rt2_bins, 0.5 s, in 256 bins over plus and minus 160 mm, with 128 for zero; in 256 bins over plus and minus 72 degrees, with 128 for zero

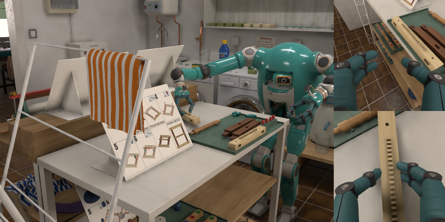R 677 -279 46, 29 53 -79, 88 -47 0, 27, tips 0 -22 144, 12 21 146, -12 24 146. L 633 294 133, 71 -38 -59, -48 -88 -1, 43, tips 0 31 145, 12 -30 146, -12 -30 146. Base. Camera 2057 804 577, -72 -64 -29, -66 75 0

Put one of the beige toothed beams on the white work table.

0 128 127 117 128 128 128 231 128 128 128 128 128 128 128 128 128 128 128 128 128 128 128 166 128 128 128 128 128 128 128 128 128 128 128 128
